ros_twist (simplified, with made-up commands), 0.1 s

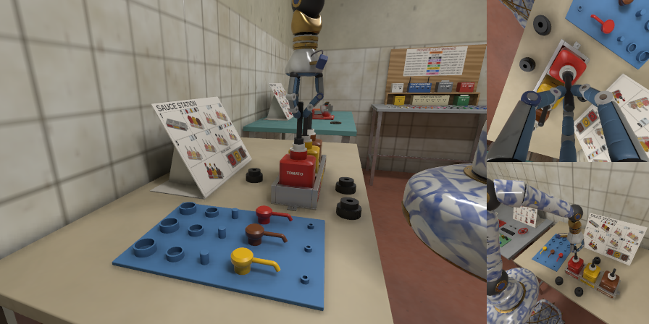R 447 -172 242, 2 0 -100, 100 5 2, 9, tips 0 -11 147, 12 7 147, -10 6 146. Base. Camera 346 524 314, 34 -90 -29, -94 -35 -2

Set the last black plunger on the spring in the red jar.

twist: {linear: {x: 0.000, y: 0.001, z: -0.104}, angular: {x: 0.00, y: 0.00, z: 0.00}}
gripper: {position: 0.000}
thumb: {thumb_x: 0.000, thumb_y: 0.000, thumb_z: 0.000}
index: {index_x: 0.000, index_y: 0.000, index_z: 0.000}
middle: {middle_x: 0.000, middle_y: 0.000, middle_z: 0.000}
cmd_vel: {linear: {x: 0.000, y: 0.000}, angular: {z: 0.00}}
